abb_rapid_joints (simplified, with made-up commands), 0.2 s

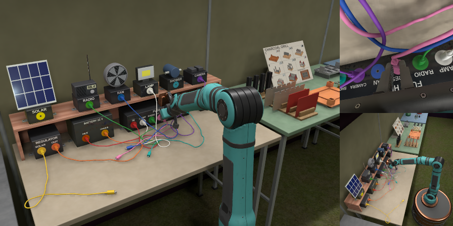R joints -2 1 116 28 18 -35, 790 64 51, 71 18 -68, -24 97 0, 14. Base. Camera -638 446 819, 86 -25 -45, -28 -96 -1
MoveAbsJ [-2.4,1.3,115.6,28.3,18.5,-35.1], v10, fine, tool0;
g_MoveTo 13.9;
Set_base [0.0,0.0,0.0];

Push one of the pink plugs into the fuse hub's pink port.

MoveAbsJ [-2.7,2.4,114.4,26.8,18.3,-33.2], v50, fine, tool0;
g_MoveTo 0.1;
